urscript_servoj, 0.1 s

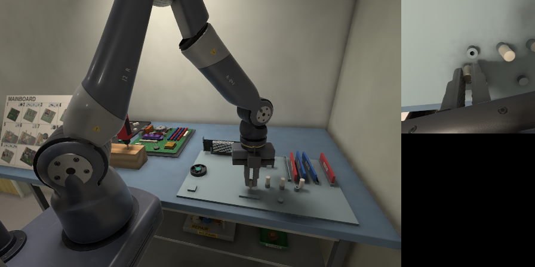R joints 54 40 100 0 40 -64, 294 -328 42, 0 0 -100, 17 -99 0, 11. Torso joints 539. Base. Camera -183 -334 424, 86 28 -42, 27 -96 -7
servoj([0.9512, 0.6978, 1.7500, 0.0009, 0.6947, -1.1239])
rq_move(229)
set_torso([0.539])
set_base([0.000, 0.000, 0.0000])

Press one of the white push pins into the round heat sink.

servoj([0.9511, 0.6758, 1.7464, 0.0010, 0.7202, -1.1240])
rq_move(255)
set_base([0.000, 0.000, 0.0001])
